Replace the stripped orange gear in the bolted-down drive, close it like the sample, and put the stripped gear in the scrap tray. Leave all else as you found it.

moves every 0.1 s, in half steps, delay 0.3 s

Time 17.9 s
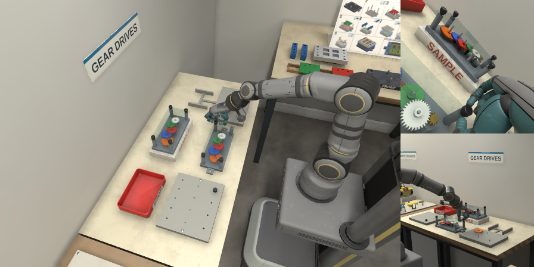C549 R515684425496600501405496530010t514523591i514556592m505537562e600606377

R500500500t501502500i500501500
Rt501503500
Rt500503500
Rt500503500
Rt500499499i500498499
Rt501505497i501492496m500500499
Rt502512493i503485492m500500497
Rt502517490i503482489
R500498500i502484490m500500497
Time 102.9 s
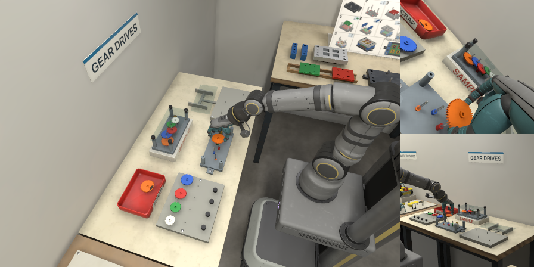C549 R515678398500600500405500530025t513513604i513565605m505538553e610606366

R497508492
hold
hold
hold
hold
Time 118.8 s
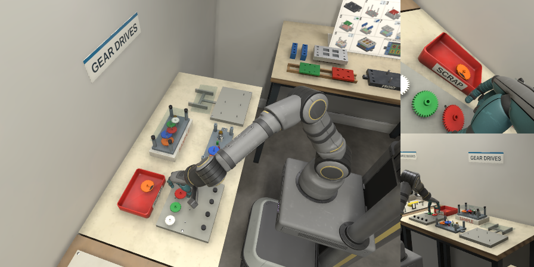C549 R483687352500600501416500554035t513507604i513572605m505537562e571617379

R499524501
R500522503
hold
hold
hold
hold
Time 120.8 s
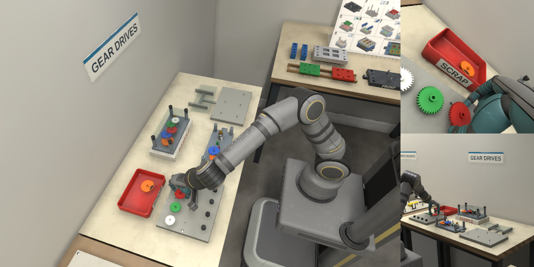C549 R483691352500600501416500554021t513515604i513561605m505537562e570618378

R500490503
R500482503m500500497
R503474503m500500497
R509468514
R520464528
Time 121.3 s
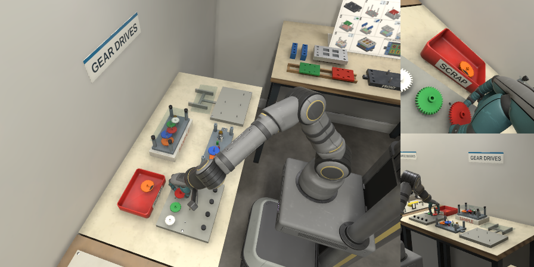C549 R483690352500600501416500554019t513517604i513560605m506537557e570618379

R535462550m500500498
R550460572
R563458593
R575458607
R582464617
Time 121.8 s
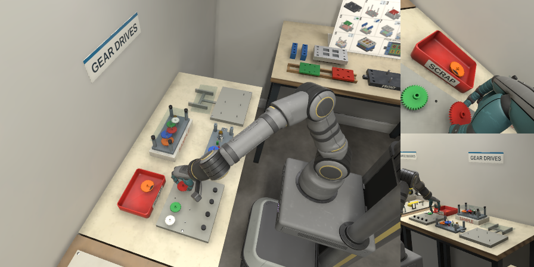C549 R486684357500600500415500553019t513517604i513560605m506537554e575614379

R585474623
R585488625
R582498623
R576506611
R566512596
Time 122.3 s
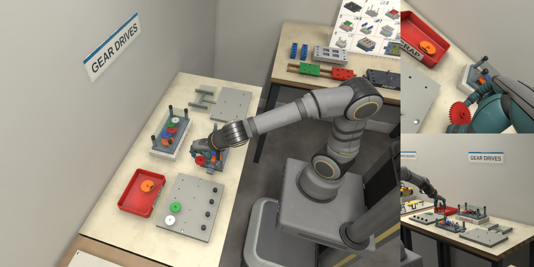C549 R502677378500600500415500553019t513517604i513560605m506537553e598606372

R550522572
R537526552
R520522531
hold
hold
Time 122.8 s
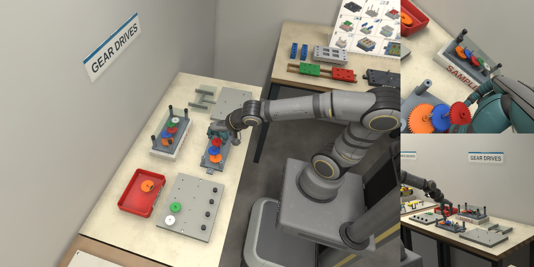C549 R515679398499600500416499554019t513517604i513560605m506537553e609606362

hold
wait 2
R500504500
R500506500
R500508500
R499506501
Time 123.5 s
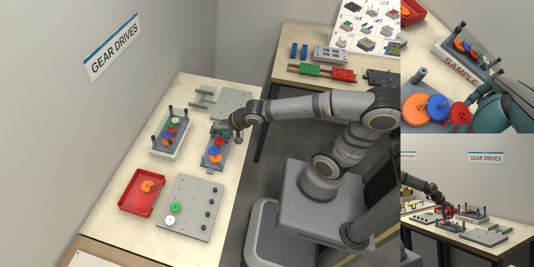C549 R517681401500600500416500554019t513517604i513560605m506537553e609606363

R499506501
hold
R499504501
R499504501
R499506501
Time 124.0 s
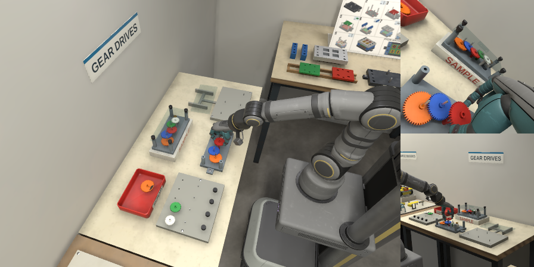C549 R517683400500600500416500554019t513517604i513560605m506537553e609606363

R499506501
R500508500
R500510500
R500512500
R499514501
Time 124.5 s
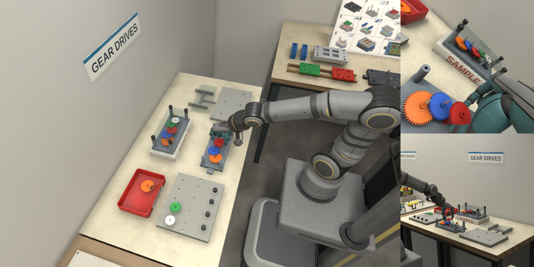C549 R517684400500600500416500554019t513517604i513560605m506537553e608606363

R499514501
R500514503
R500514503
R499514501
R499512501
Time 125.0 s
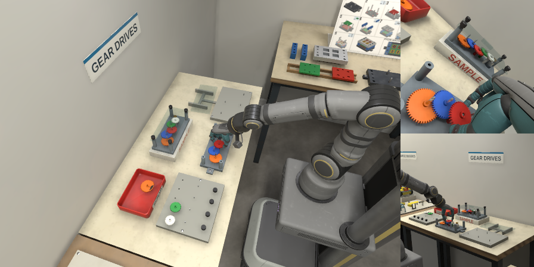C549 R517686400500600500415500553019t513517604i513560605m506537553e607606364

R500510500
hold
hold
hold
hold
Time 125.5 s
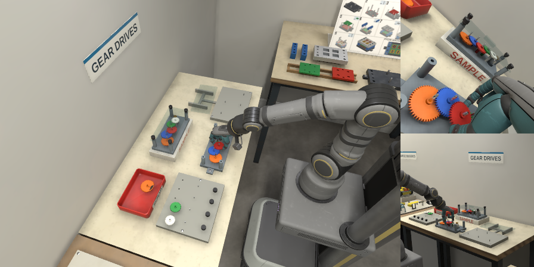C549 R517689400500600500416500554019t513517604i513560605m506537553e606606365

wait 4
R499498501t502514497i501486497m500501499
Rt501506499i501494499
R499496501t500499500i501500500m500499500
R499496501i500501500m500499501
R499492501t500498500i500502500
R500486500t500498500i500502500
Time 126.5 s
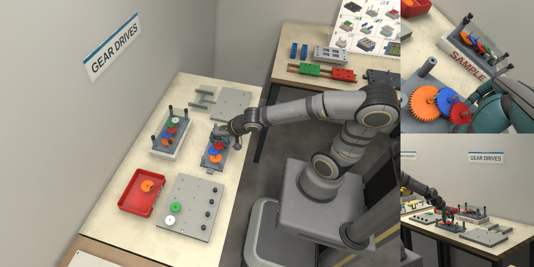C549 R517689400500600500416500554021t513517604i513561605m506538553e606606365

R500480500t500496500i500504500
R499476499499498499500t500494500i500506500m500500504
R491472489500492500500t500495500m500500505
R482468472500484500500m500500505
R468462447500478500500t500499500i500502500m500500505
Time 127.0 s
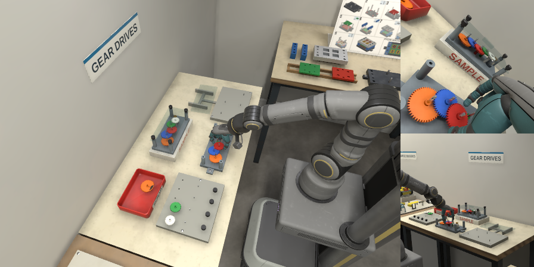C549 R517686400500600500416500554026t513513604i513565605m506537554e607606364

R455460429500476500500m500500504
R440466407499476499500
R431474390499476501500
R425490379497474500500
R422502373499474501500
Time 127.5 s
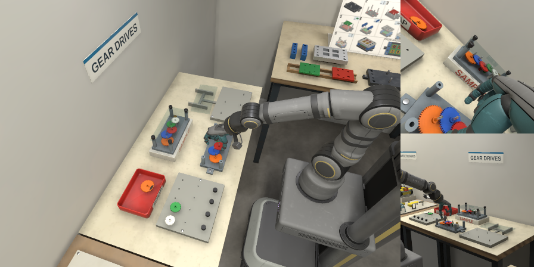C549 R512679392500600501410500543032t513509604i513569605m506537561e608606364

R421514372499474501500
R421518372499474501500
R421522372499476501500e394530556
R424526377499476501500
R431528390499476501500
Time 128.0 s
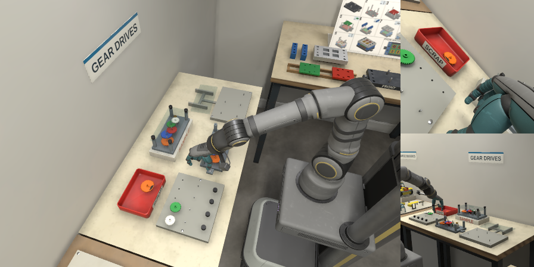C549 R497679368500600500404500527032t513509604i513570605m506537562e598606371

R441528405499474501500
R456528427499474501500
R468526450500476500500
R482518472500482500500
hold
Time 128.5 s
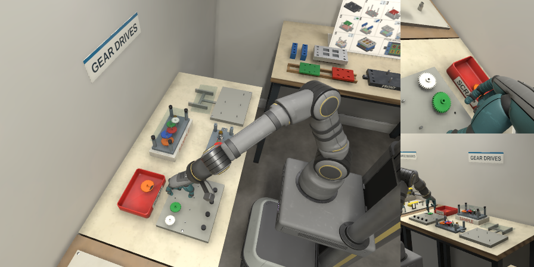C549 R483684345501600500401501510032t513509604i513570605m506537562e578613379

hold
hold
hold
R499510501
R499520501
R499524501
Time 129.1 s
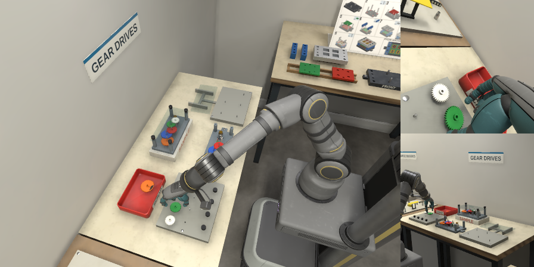C549 R480687340501600500400501500032t513509604i513570605m506537562e572617379

R499522501499500501500
hold
R499506501
hold
hold
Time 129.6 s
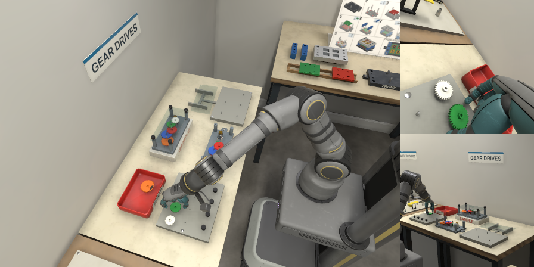C549 R480690340500600500400500501032t513509604i513570605m506537562e571617379

hold
Rt500503500i500497500
Rt500506500i500495500
R501500501
Rt500505500i500495500
Rt500504500i500495500
Rt500504500i500495500
Ri500495500
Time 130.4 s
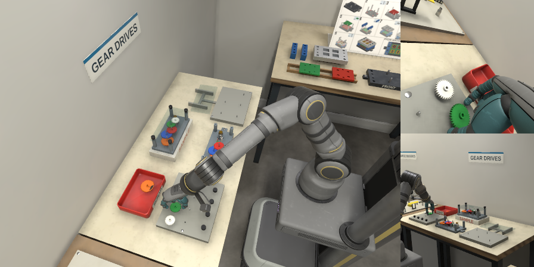C549 R480691340500600500400500500026t513513604i513566605m506537562e570618379

Rt500504500i500495500
Rt499500500i500499500
Rt500506499i501494499
Rt501512498i502488497m500500497
Rt502517496i502484495
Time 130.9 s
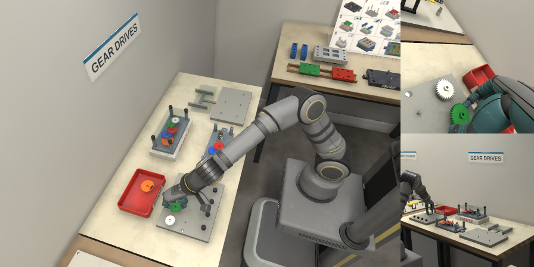C549 R480691340500600500400500500019t513517605i513560606m506537562e571618379

Rt501516496
R500494503t501517496i501484496m500500497
R500490503
R500482503i502484496m500500497
R500476503m500500497
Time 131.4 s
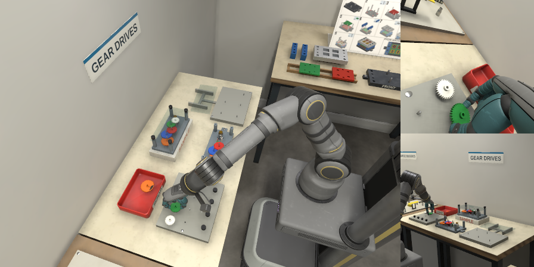C549 R480691340500600500400500500017t513519604i513558605m506537559e571618379

R506470514
R516468529
R528468552m500501498
R540468571
R549468591e577466518
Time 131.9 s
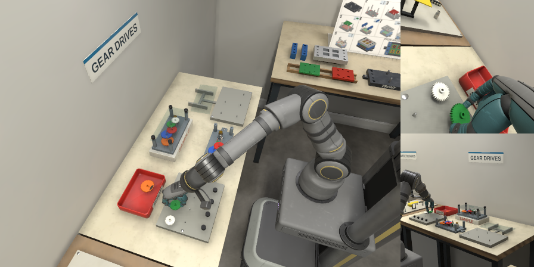C549 R480687340500600499400500500017t513519604i513558605m506537555e572617379

R558468608e588466512
R562470617e593468501
R562470617501500499500e593470481
R559476609e578476453
R553484598
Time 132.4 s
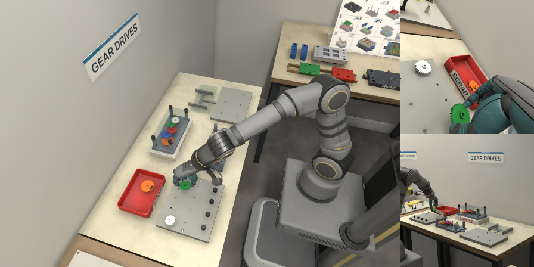C549 R489681356499600499400499500017t513519604i513558605m506538553e584611382

R549490591e537490400
R550494598e526498406
R555494608
R558494613
R562504617
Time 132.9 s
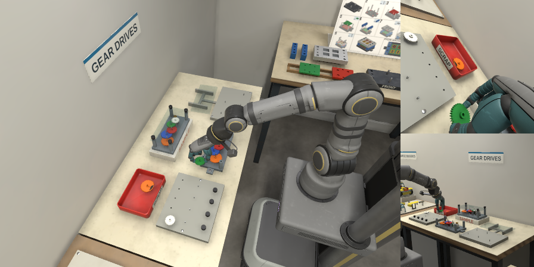C549 R500677377501600500400501501017t513519604i513558605m506538553e599605374

R558512608
R550516592
R537520571
R528524552
R515520531
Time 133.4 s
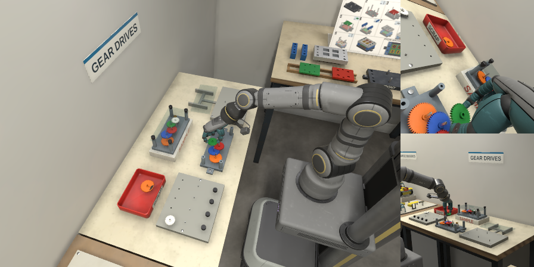C549 R511678398500600500400500500017t513519604i513558605m506538553e603606365

R507512515
hold
hold
hold
hold
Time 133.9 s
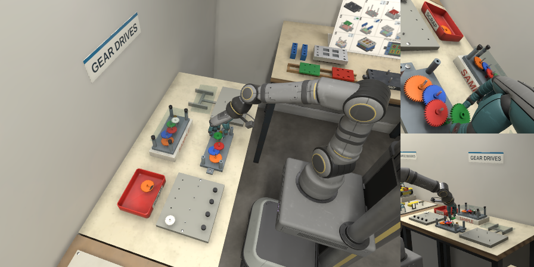C549 R516681407500600500400500500017t513519604i513558605m506538553e602606369

R499502499t503517496
R499504499
R499506499
R497506500
R499506501
hold
R499504501
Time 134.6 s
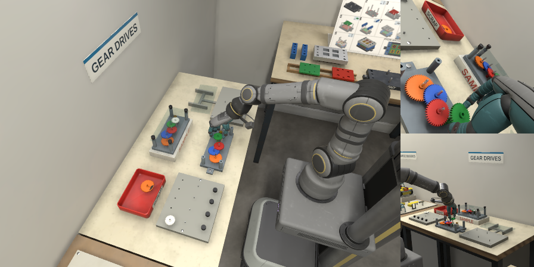C549 R516682406500600500400500500017t514519605i513558605m506538553e602606369

R499504501t500517495
R500506500
R500506500
R500506500
R499506501
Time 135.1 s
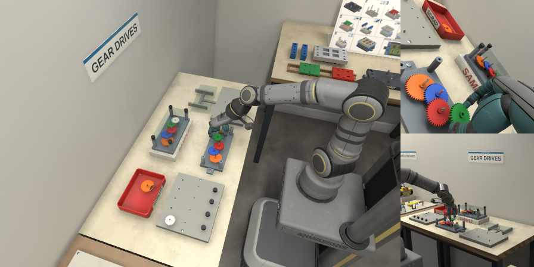C549 R516683406500600500400500500017t514519604i513558605m506538553e602606370

R499510501
R499512501
R500514500
R500514500
R500512500
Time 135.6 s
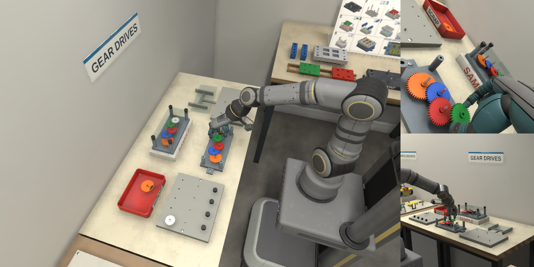C549 R516684406500600500400500500017t514519604i513558605m506538553e602606370

R500510503
hold
hold
hold
R500500500
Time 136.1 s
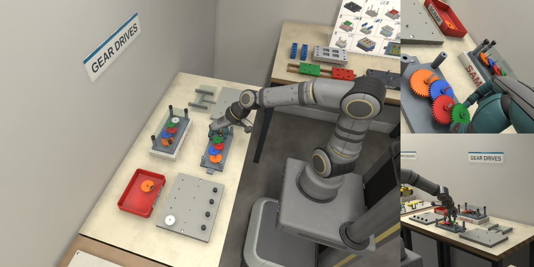C549 R516687406500600500400500500017t513519604i513558605m506538553e601606372

hold
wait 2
Rt500512498i501487497
R499498501t500504499i500496499
Rt500499500i500501500
R499496501t500499500
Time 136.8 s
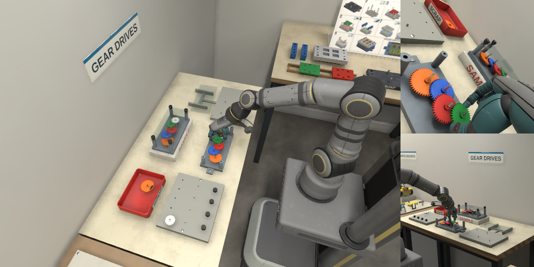C549 R516687406500600500400500500017t513519604i513558605m506538553e601606372

R499492501t500498500i500502500
R500488500t500498500i500502500
R500482500t500495500i500506500m500500501
R499478499t500494500i500507500m500499504
R494472489500506500500t500496500m500500505
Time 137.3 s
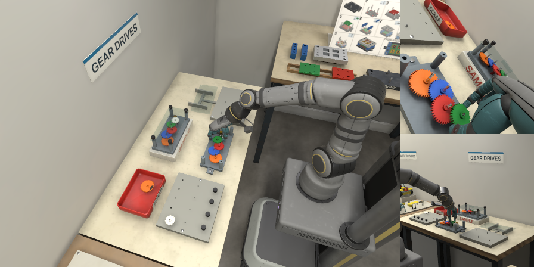C549 R516686406500600500400500500021t513516604i512561606m506538553e601606372

R485468475500512500500m500500505
R475466451500518500500m500500505
R464468430500520500500e503504450
R454474409500520500500m500499503e499506449
R445482395500520500500e492508451
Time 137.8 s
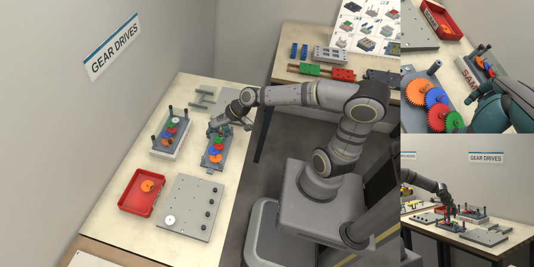C549 R515681404500600500400500504029t513511604i512568606m506537558e602606368

R439492384500520500500e485510452
R436498378499520501500e473516444
R436504378499520501500
R438510377499520501500
R438514377500520500500
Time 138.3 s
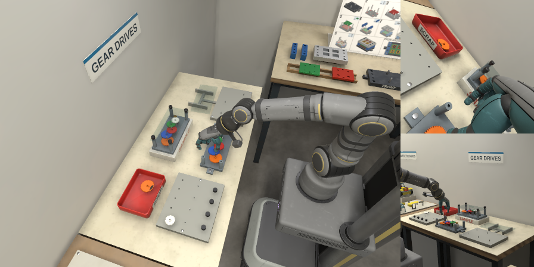C549 R505677385500600500402500518029t513511604i512568606m506536562e602607359

R438518377500520500500
R438518377500520500500
R439520378497520500500
R439522378497520500500
R441524383499520501500
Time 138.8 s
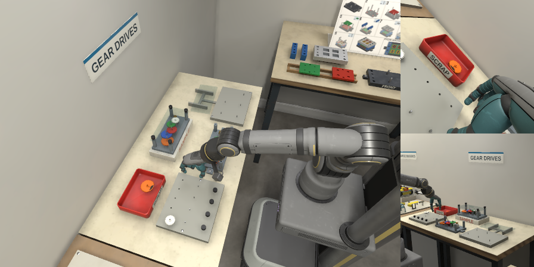C549 R492679361500600501405500532029t513511604i512568606m506536562e594614342

R445524395499520501500
R453524411500520500500
R465524433499520501500
R476522452500518500500
R487516473499512501500
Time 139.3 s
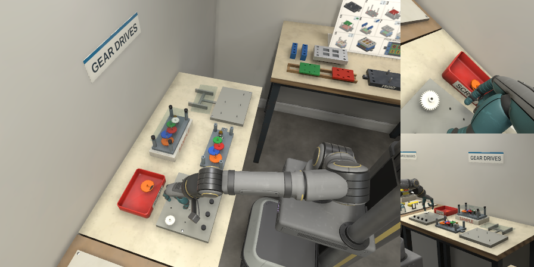C549 R481683337500600500411500545029t513511604i512568606m506536562e584629326

hold
R497502497
hold
R500498500500500500500
hold
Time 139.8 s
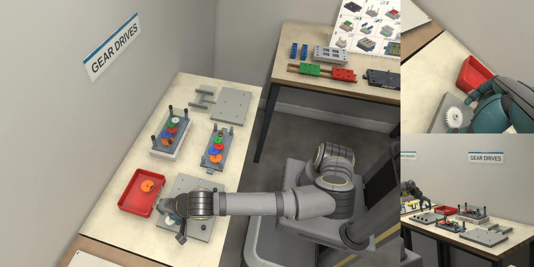C549 R477687329500600500415500553029t513511604i512568606m506536562e579638322

R500498503
R500504503
R499514504
R499520504
R497522503
hold
R499508501
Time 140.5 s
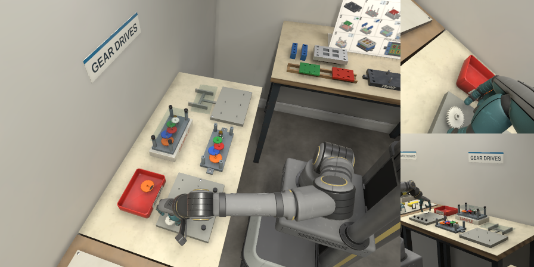C549 R476688329500600500415500553029t513511604i512568606m506536562e579639322

hold
hold
hold
Rt500503500i501497500
R500500503t500505500i501495500
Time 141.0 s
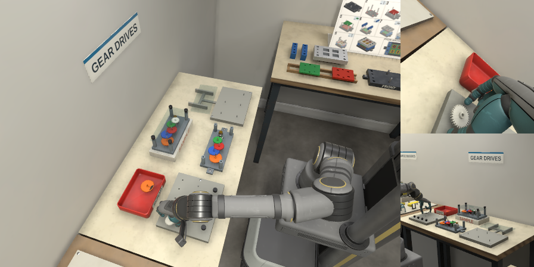C549 R476690329500600500415500553029t513511604i512568606m506536562e578640321

Ri500495500
Rt500504500i500494500
Rt500504500i500494500
Rt500504500i500494500
Ri500494500
Rt500504500i500494500
Rt500502500i500496499
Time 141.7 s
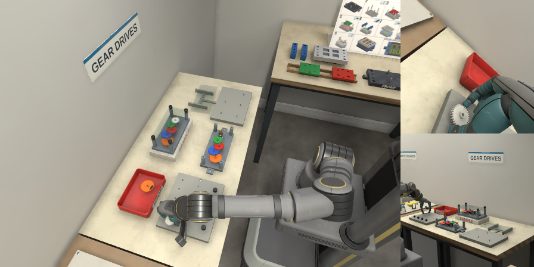C549 R476691329500600500415500553020t513517604i513561606m506536562e578640321

Rt500508498i501491497m500500499
Rt501514496i502486495m500500497
Rt501517495i502485495
Rt501518495i502485495m500500497
R500494503t501517496m500500497
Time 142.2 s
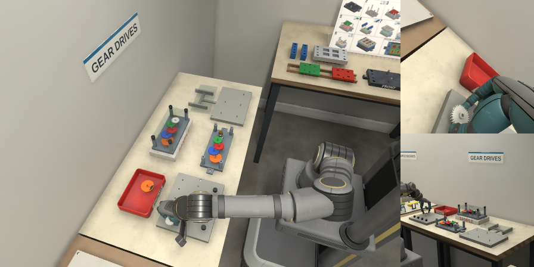C549 R476691329500600500415500553015t513518605i513556605m506536562e578640321

R500490503
R500482503m500500497
R502478504
R507474515
R516472532m500500498
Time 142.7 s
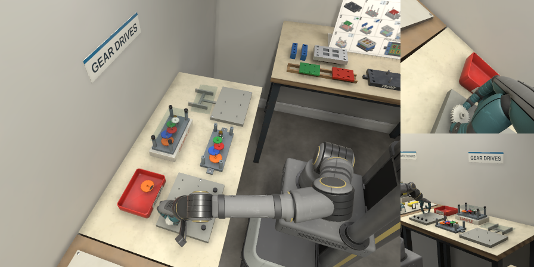C549 R476690329500600500415500553014t513519604i513555605m506537557e578640321

R530470556
R541470578
R552470599m500501499
R561470613
R565472623
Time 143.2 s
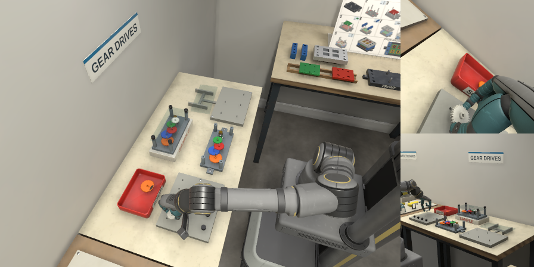C549 R478685333500600500415500553014t513519604i513555605m506537554e581636322

R568474629
R568478629
R568480629
R568482629
R569486630
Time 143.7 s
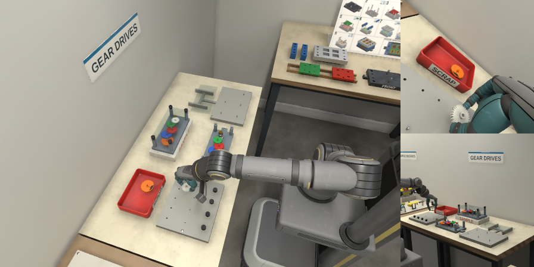C549 R490679354499600500415500553014t513519604i513555605m506537553e590624329

R569494630
R569500630
R568508629
R565510626
R561514613
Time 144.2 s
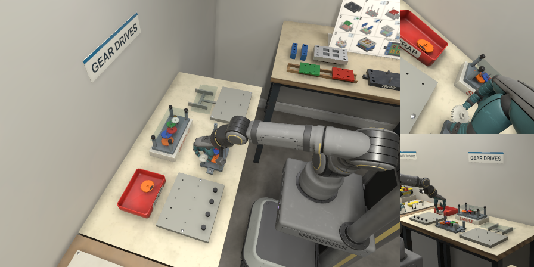C549 R503676380499600500415500553014t513519604i513555605m506537553e599614340

R552516599e505486541
R541520575
R530524556
R518518534
hold
